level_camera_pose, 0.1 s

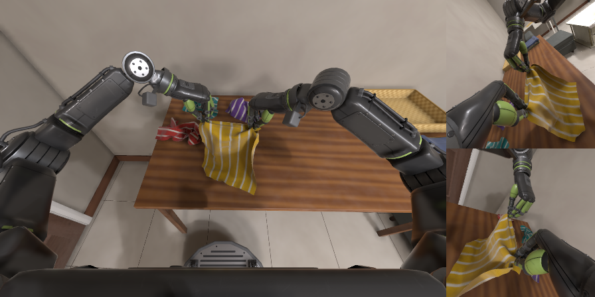R 96 356 372, -14 98 13, -76 -19 62, 0, tips 14 41 124, 21 52 126, 4 49 125, -13 47 122, -28 49 109. L -60 352 401, 19 98 6, -96 19 -20, 0, tips 16 -39 125, 21 -53 126, 9 -51 125, -13 -47 122, -28 -49 110. Base. Head 0 52. Camera 1351, 0 79 61, 100 0 0
R524589343486598513424481562000t500500500i500500500m500500500r500500500l500500500 L485588350519598506404519480000t500500500i500500500m500500500r500500500l500500500 B500500500 E500500

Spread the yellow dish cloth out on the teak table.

R524582345482597518422475557001t508544472i497472485m500486492 L485581350522597510405524481000t506454471i497529485m496513492r500499500 E501500
